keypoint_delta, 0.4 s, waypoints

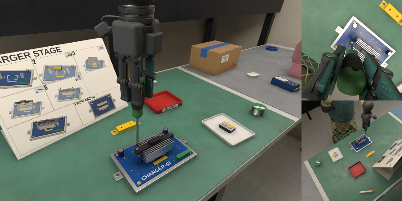R -25 196 371, 0 100 1, 54 0 84, 31. Base. Camera 440, 1 51 86, 100 -3 0

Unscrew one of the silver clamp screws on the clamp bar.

R500505500517499526484500474 B500500500
